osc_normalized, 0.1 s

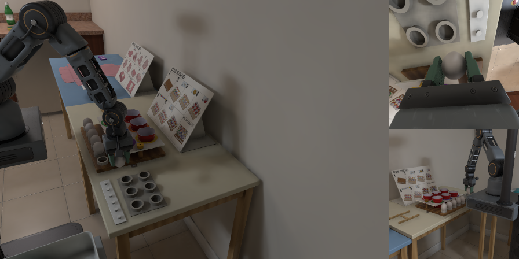R 409 -197 87, 0 0 -100, -100 2 0, 43. Base. Camera 220 -1051 705, 44 75 -49, 88 -48 6

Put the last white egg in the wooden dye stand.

[-0.050, 0.129, -0.002, -0.012, -0.002, 0.011, 0.22, 0.000, 0.000, 0.000]
